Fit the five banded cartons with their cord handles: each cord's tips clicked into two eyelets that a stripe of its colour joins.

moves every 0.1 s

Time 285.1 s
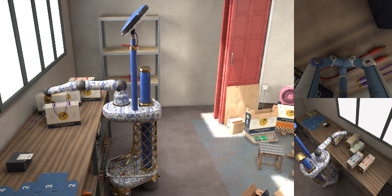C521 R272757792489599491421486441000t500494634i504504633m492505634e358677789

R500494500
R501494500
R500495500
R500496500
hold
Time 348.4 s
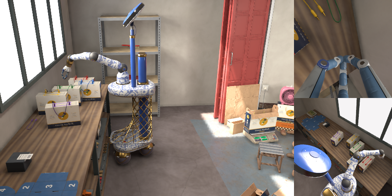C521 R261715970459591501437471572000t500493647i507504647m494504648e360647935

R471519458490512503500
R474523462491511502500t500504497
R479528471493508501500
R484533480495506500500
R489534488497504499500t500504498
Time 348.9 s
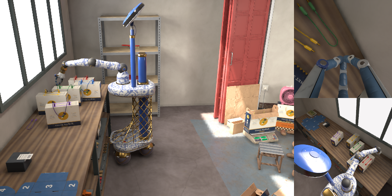C521 R248729951457590495452482586000t500493647i507504647m494504647e354663935

R494531495499501499500
R497523499500500499500m506497497
R499514501i495497497
R500507501
hold
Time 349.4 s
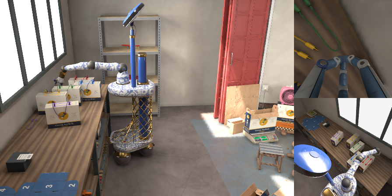C521 R246740949459591495453483587000t500493647i507504647m494504647e351670937

hold
hold
hold
R499502498500499500500
R497506494500498501500
R495511489501496502500t500504498
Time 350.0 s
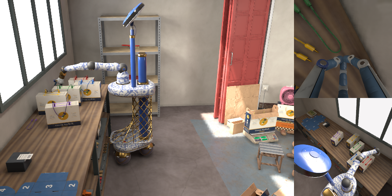C521 R245742948458591494451483586000t500493647i507504647m494504647e351671938

R495514485501494503500
R495517484501495503500
R495518484501497503500
R497517489e500516495
R499515494
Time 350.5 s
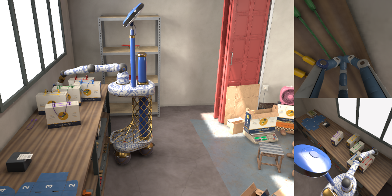C521 R243752940455589493447479582000t500493647i507504647m494504647e351678936

R500511498
R500506500
hold
R500501500
Rt500511494i486492491m515492491
Rt500519488i477487482m524486481
Rt500522486i473484478m527484477
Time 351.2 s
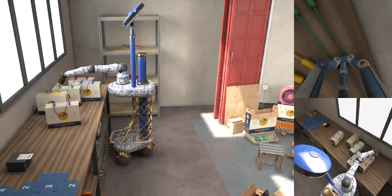C521 R243754940455589493447479582000t500494646i506504646m495504647e350680936

hold
R500500501i474485479
R501500504
R502500509501500499500t500522487m527483478
R502500516501501498500
R503500523501502498500
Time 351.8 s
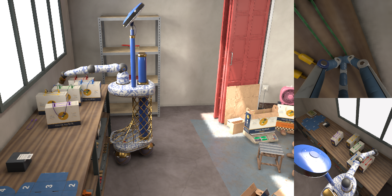C521 R243754942455589494447479582000t500495646i506504646m495504647e350680937

R505500528502503498500
R505500532503503497500
R505500534503503497500
R505500534503503497500
R505500534503503497500
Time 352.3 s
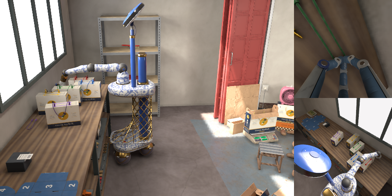C521 R247754961460592501451478584000t500495646i506504646m495504647e349678942

R505500533502503497500
R506500532502503497500
R508500530503503497500t500521486e498501508
R513500527502503497500e500497501
R519500523501502497500e502490495
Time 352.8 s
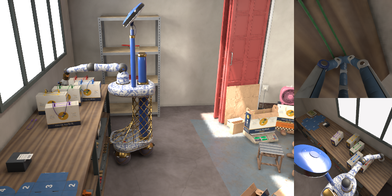C521 R251754978465594506454477586000t500495646i506504646m495504647e348677947

R525500518500501496500e503486492
R528500515500500495500e504484492
R530500514500500495500e504484492
R531500514499500495500e505486492
R531500514499500495500e504488494
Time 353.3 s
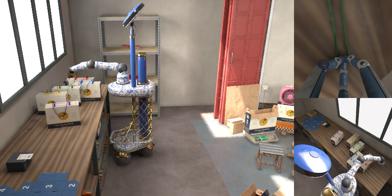C521 R267754987473596506453481586000t500495646i506504646m495504647e350668943

R530500513499500495500e505486496
R531500513500501495500
R531500514500501495500
R530500514499500495500t500519488i476486482m525484480
R530501514499500495500t500521486i474484479m527483477
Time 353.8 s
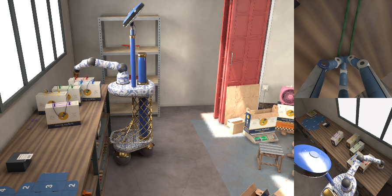C521 R284754994481598504452487587000t500495646i506504646m496504647e352660942

R531500514499500495500e502493500
R531500514499500495500t500519488i476486481m525484480e502494500
R530501514500501495500t500521486i474484478m527483477
R530501514500501495500t500519488i476486482m524484481
R531501514499500495500t500516490i479488485m521486484
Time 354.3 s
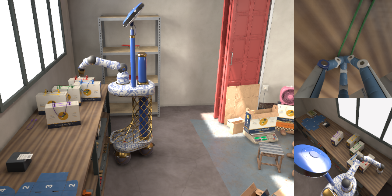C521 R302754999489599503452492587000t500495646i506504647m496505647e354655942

R530501514499500495500t500518488i477486482m523484481
R527501512499500495500t500520487i475485480m526483479
R523501510500500496500t500521486i474484478m527483477
R517501508500500497500e500500501
R510499505e499502500
